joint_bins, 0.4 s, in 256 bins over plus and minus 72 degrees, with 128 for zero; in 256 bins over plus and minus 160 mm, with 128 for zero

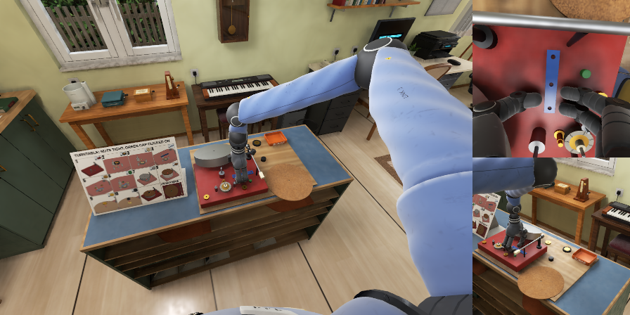R joints 95 24 -121 100 -61 -1 -25, 735 -94 918, 0 -1 -100, -99 -17 0, 28, tips 0 -27 159, 15 24 160, -15 24 160. Torso joints 858. Base. Head -7 46. Camera 139 -15 1674, 69 -8 -72, -12 -99 0

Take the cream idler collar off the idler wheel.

129 128 128 128 128 128 128 51 128 129 128 128 128 128 128 128 128 128 128 128 128 128 128
